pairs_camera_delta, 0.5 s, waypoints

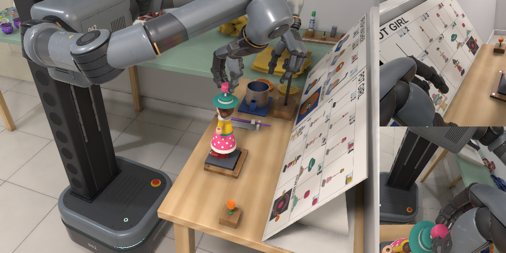R 93 -103 838, 3 80 60, -54 -49 69, 17, tips 17 32 123, 25 67 124, 6 64 124, -13 42 57. L 265 -155 1007, -32 85 43, -44 -53 72, 30, tips 17 -14 124, 26 -78 125, 6 -44 75, -13 -41 66. Base. Camera 680, -3 -80 -60

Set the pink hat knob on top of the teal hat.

R: position x=+0 y=+8 z=+6 grip=-15 thumb thumb_x=+1 thumb_y=+13 thumb_z=-4 index index_x=+0 index_y=-6 index_z=-1 middle middle_x=+0 middle_y=-7 middle_z=-3 ring ring_x=+0 ring_y=-1 ring_z=+1 | L: position x=+0 y=+0 z=+0 grip=+1 thumb thumb_x=+0 thumb_y=+0 thumb_z=+0 index index_x=+0 index_y=+0 index_z=+0 middle middle_x=+0 middle_y=+0 middle_z=+0 ring ring_x=+0 ring_y=+0 ring_z=+0 | base forward=+0 left=+0 turn_left=+0.0
